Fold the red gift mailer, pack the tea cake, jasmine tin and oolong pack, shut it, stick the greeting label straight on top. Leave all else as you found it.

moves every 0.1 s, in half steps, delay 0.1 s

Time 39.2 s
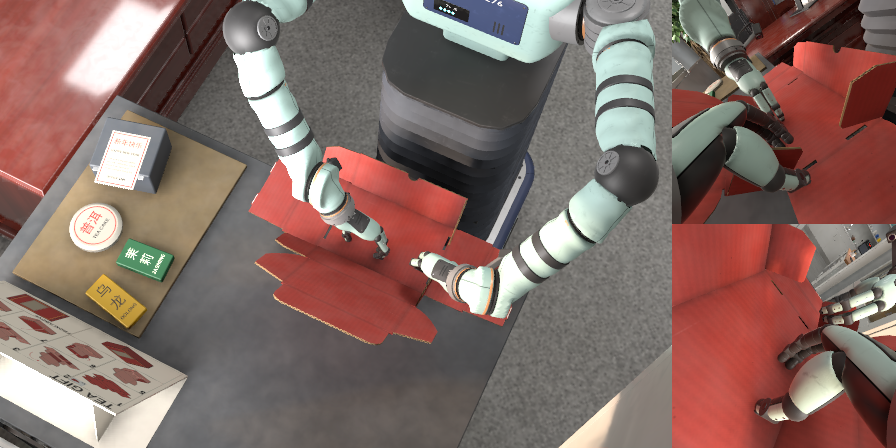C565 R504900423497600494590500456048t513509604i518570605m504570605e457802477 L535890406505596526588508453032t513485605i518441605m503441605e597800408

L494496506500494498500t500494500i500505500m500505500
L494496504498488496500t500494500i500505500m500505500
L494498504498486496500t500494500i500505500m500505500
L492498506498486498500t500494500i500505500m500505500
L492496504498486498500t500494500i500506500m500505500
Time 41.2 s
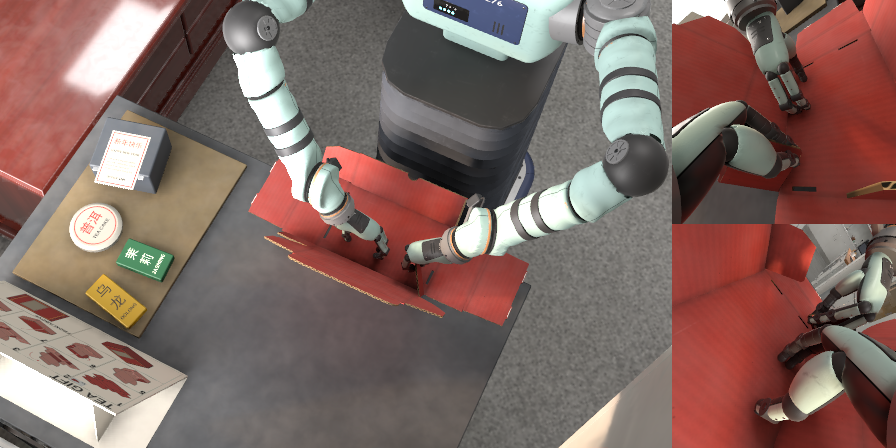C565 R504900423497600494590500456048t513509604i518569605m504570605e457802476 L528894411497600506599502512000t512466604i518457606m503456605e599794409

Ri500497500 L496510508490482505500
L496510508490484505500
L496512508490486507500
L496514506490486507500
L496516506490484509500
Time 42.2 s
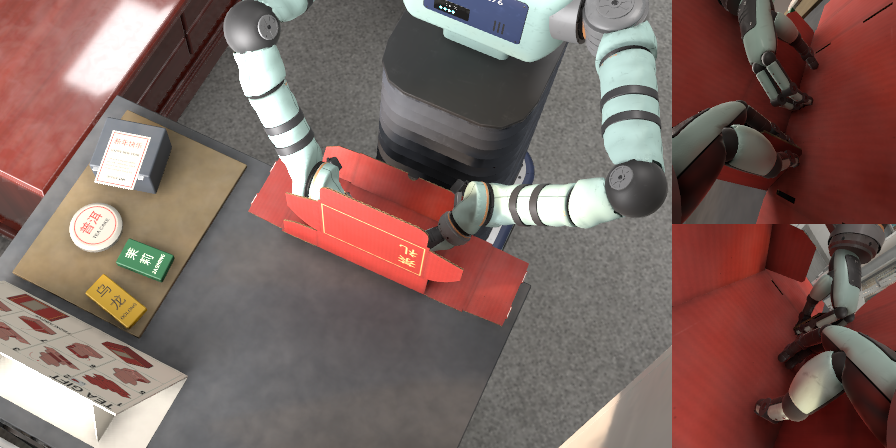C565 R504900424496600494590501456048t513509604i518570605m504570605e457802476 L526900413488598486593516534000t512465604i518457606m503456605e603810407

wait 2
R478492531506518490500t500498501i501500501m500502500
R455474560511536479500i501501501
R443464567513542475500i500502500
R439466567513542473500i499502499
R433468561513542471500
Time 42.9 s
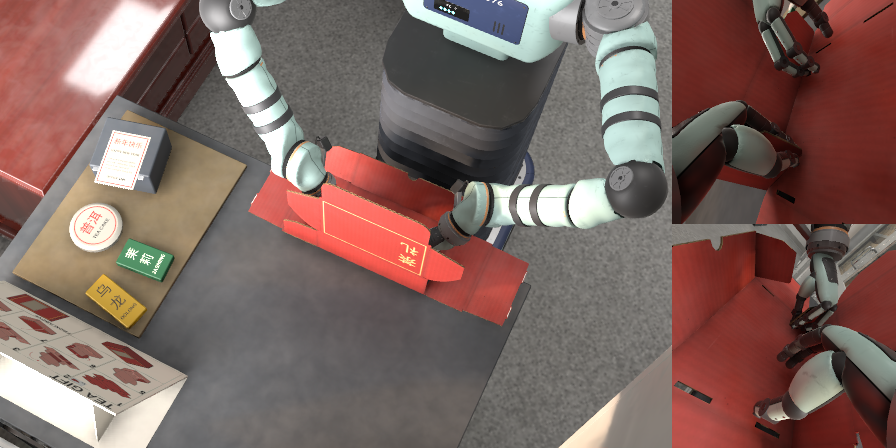C565 R496895434508600500578493438051t513507605i518570606m504571605e445800488 L526900413488598486593516534000t512465604i518457606m503456605e603810407

R429472557515542471500
R421476550515542471500i500501500
R416480542513542473500
R411488528513542473500
R409496510513542473500
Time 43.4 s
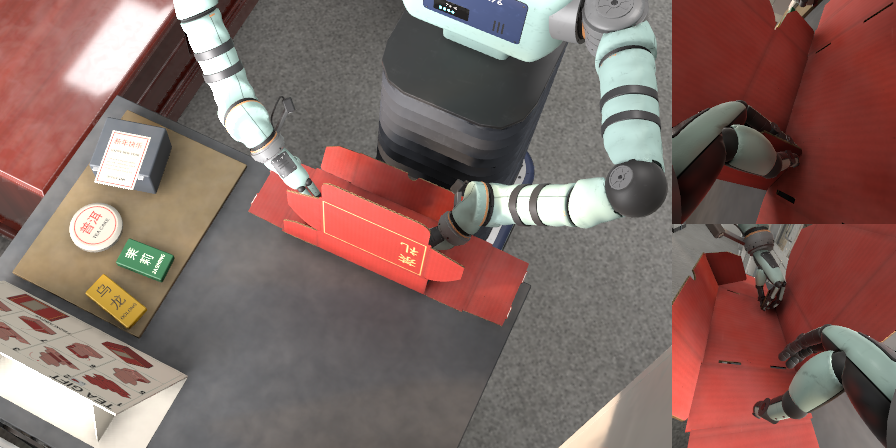C565 R476888448535593503545486412052t513506605i518572605m504572605e430801515 L526900413488598486593516534000t512465604i518457606m503456605e603810407

R419510480513542473500
R438520453513542473500
R479524437511542473500
R521524435511542475500
R550514452511538477500
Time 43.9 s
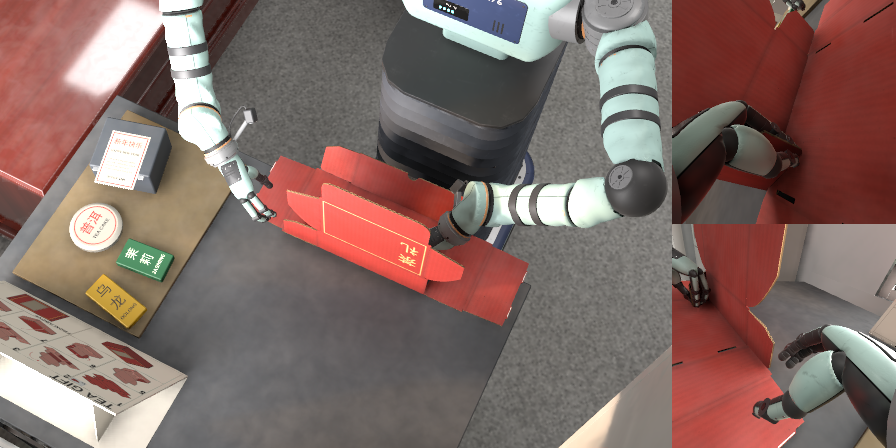C565 R459891441559580495504492400053t513507605i518572605m504572605e429809519 L526900413488598486593516534000t511466604i518457606m503456605e603810407

R561506475509534480500
R546500506505522484500
R524498531499510486500
R526498543495510486500
R538500546495516484500
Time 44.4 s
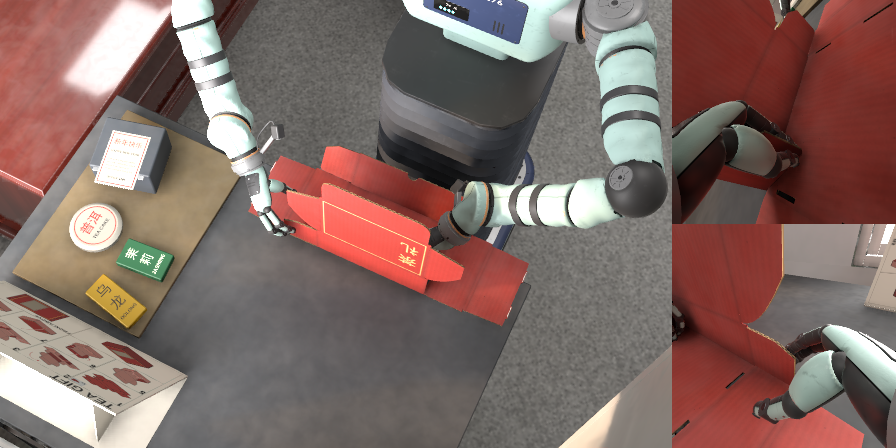C565 R471893437570569484478500402053t513507605i518572605m504572605e428818522 L526900413488598486593516534000t511465604i518457606m503456605e603810407

R550500541495518482500
R559500529495520484500
R565502515498520496500i500497500
R566504503502520506500e542596538
R554502493504520510500i500497500
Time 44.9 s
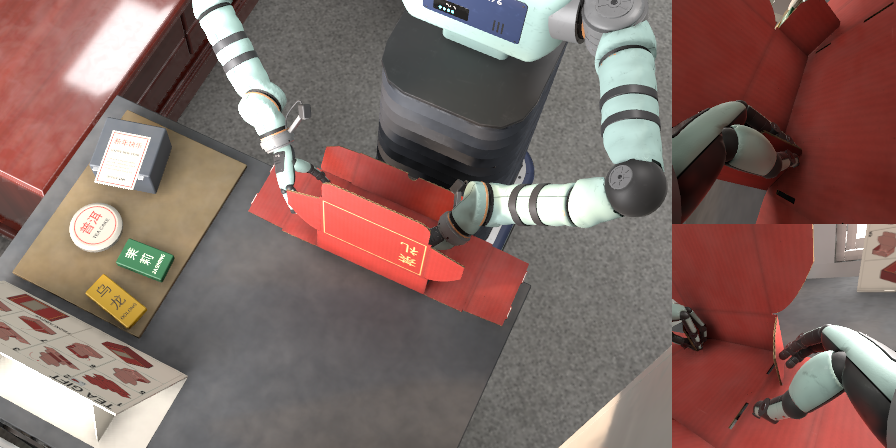C565 R484893446574560470462501408053t513507605i518574605m504572605e432840542 L526900413488598486593516534000t511465604i518457606m503456605e603810407

R541502488504520508500
R535502486504520508500
R533502484504522508500
R537502474505526510500
R540500462507530510500
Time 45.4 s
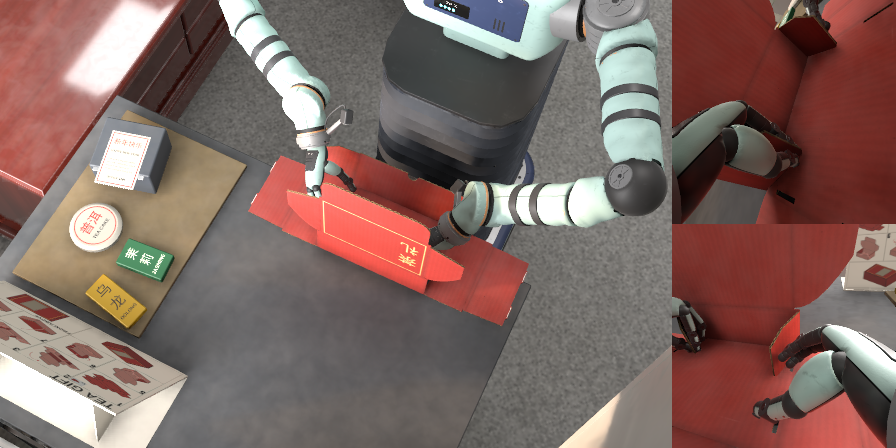C565 R494894443561567459444500417052t513507605i517571605m504572605e443859544 L526900413488598486593516534000t511465604i518457606m503456605e603810407

R536498458507530510500
R528498457506528508500i501501500e561552443
R520498457504526504500e555538449
R514498461502522502500i501502500
R507496476500514502500
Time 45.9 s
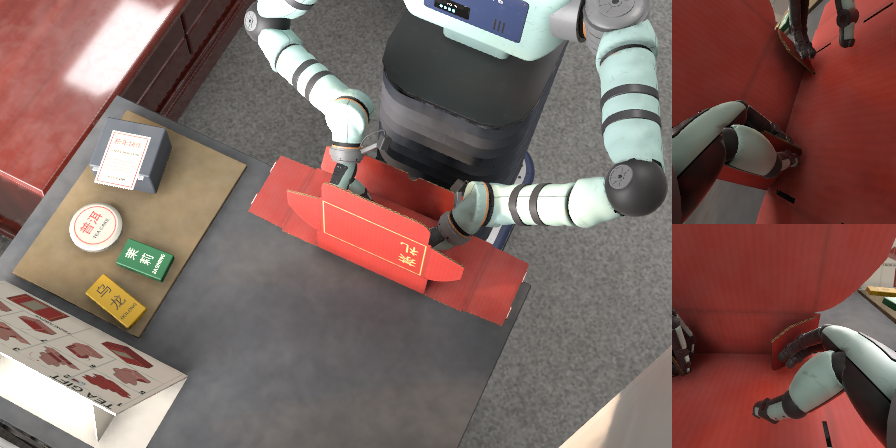C565 R501895432544574449424501435052t513507605i518570605m504572605e459874532 L526900413488598486593516534000t511465604i518457606m503456605e603810407

R502498494i500502500
R497498512498492500500
R493498526498482498500i500502500
R490498532498480498500
R488498531498480498500
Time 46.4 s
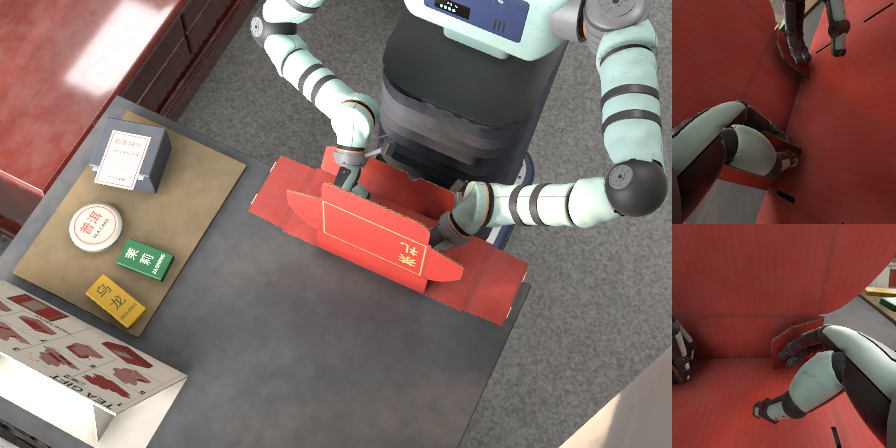C565 R501895432544574449424500435052t513507605i518572605m504572605e459874532 L526900413488598486593516534000t511465604i518457606m503456605e603810407

R485498529496478496500i500501500
R481498527496478494500
R477498527494480492500
R477496527494480492500i500499500
R475496521494480492500e453444520
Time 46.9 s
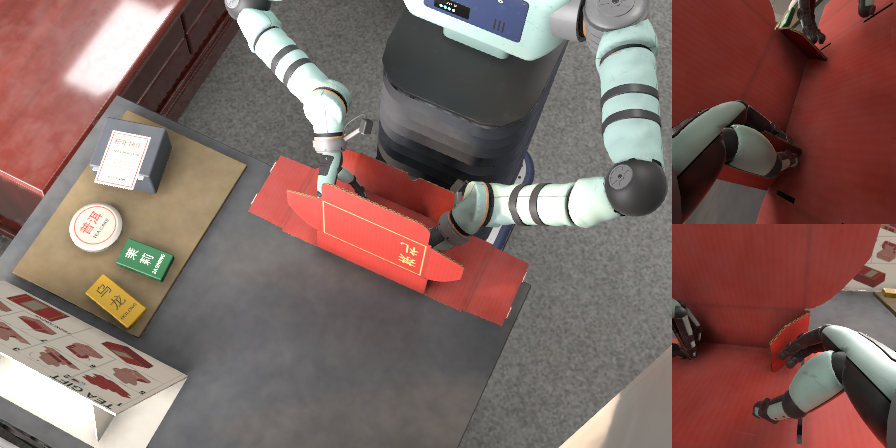C565 R497894440556570456438500421053t513507605i518573605m504572605e447864541 L526900413488598486593516534000t511465604i518457606m503456605e603810407

R471496515494480492500e455440510
R467496512496478492500e460440506
R467494512496478492500e464438502
R458494508495480488500e462428492
R448494503495482486500
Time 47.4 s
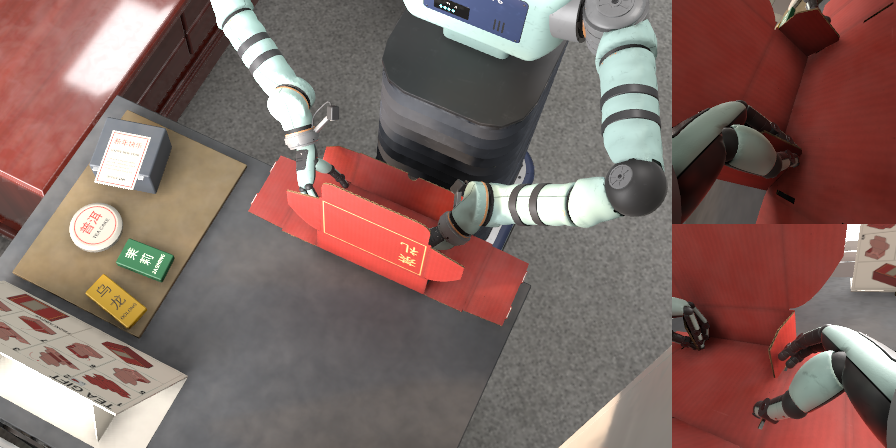C565 R490894445569563465455500411052t513507605i518572605m504572605e436849545 L526900413488598486593516534000t511465604i518457606m503456605e603810407

R462496500496488492500
R486496499
hold
hold
hold
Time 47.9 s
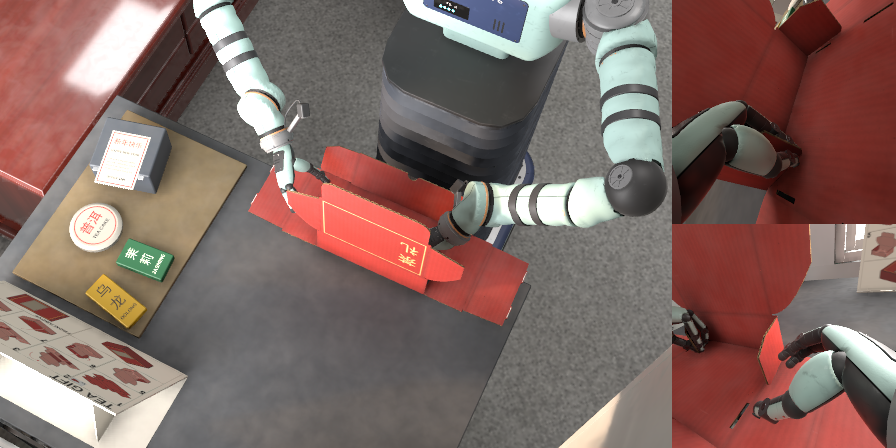C565 R482893446576558470463500407052t513507605i518572605m504572605e431838542 L526900413488598486593516534000t511465604i518457606m503456605e603810407

R502498500
hold
R502500498
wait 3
R489500519485498515500
R478500541472496533500
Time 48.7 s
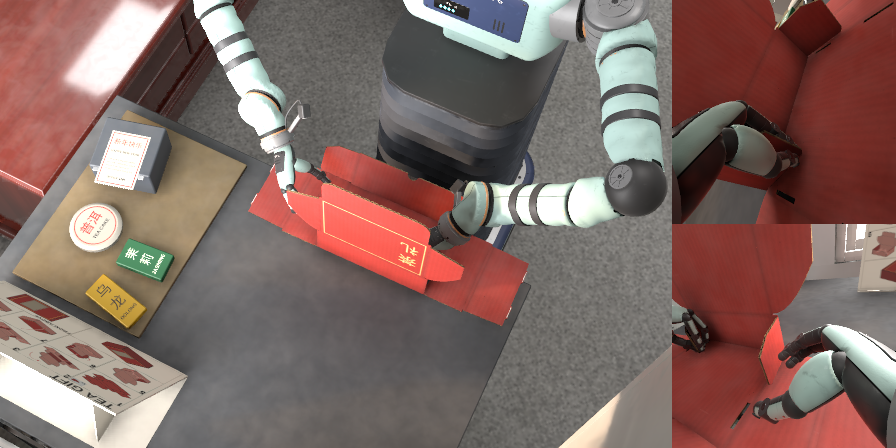C565 R483893446576558470463500407052t513507605i518572605m504572605e431838542 L526900413488598486593516534000t511465604i518457606m503456605e603810407

R479500553466496540500
R485498555466496542500
R495498556466496542500
R507498556466496540500
R521498553466496540500
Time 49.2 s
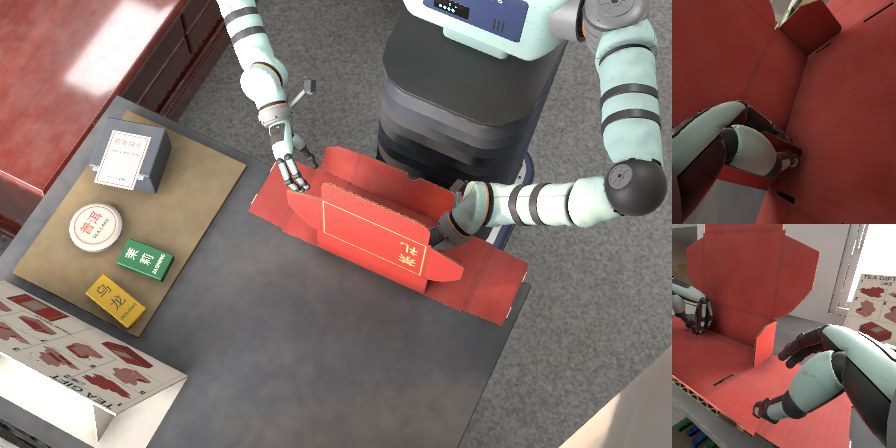C565 R477893459554570454474461411052t513507605i518572605m504572605e440848565 L526900413488598486593516534000t511465604i518457606m503456605e603810407

R534500546466496540500
R546500532466496540500
R555500517466496542500
R558496501466496540500
R551492488468496536500
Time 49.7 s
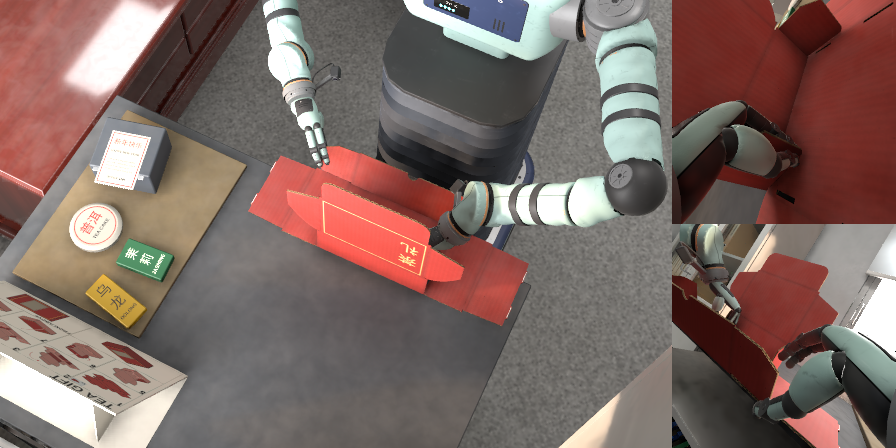C565 R486893469528568433499430429052t513507605i518572605m504572605e463862584 L526900413488598486593516534000t511465604i518457606m503456605e603810407

R523486481481494523500
R493480478494492508500
R485480475502488500500
R489482473502484500500
R493482474502482500500
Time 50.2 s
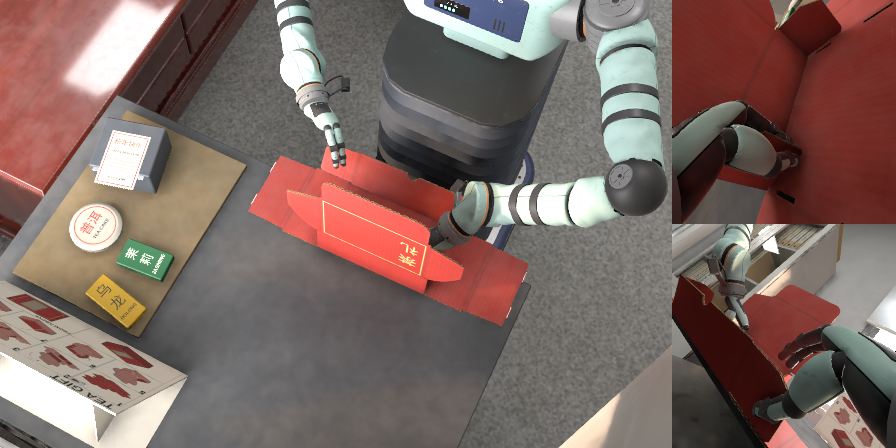C565 R491890463522562425517422440053t513506605i518572605m504572605e465867580 L526900413488598486593516534000t511465604i518457606m503456605e603810407

R497482472504480500500
R508480462504474500500t500501499
R516476453506468498500t500502499
R524478451510472493500t500503499
R532484454515478489500t500504500
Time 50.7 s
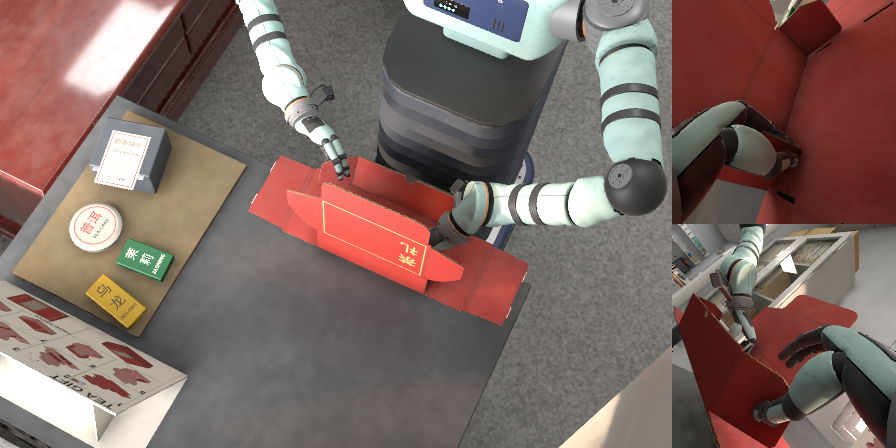C565 R492885454538564433530423443055t512504604i518572605m504572605e447859563 L526900413488598486593516534000t511465604i518457606m503456605e603810407

R542490464517476487500t501505500
R547494476517472489500
R547500486514472491500
R544506494514474495500t501504501
R540512502514476497500
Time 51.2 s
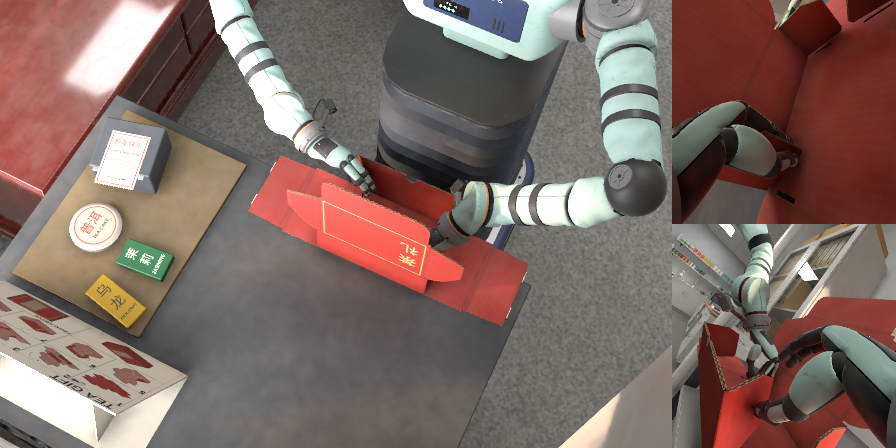C565 R504884446559567454536428441052t512507604i518572605m504572605e438852541 L526900413488598486593516534000t511465604i518457606m503456605e603810407

R536514506514480497500t501502501
R532516510512480497500t501500500e502496466
R525516511510482498500
R516510509506490500500t501498500
R502500502502498500500
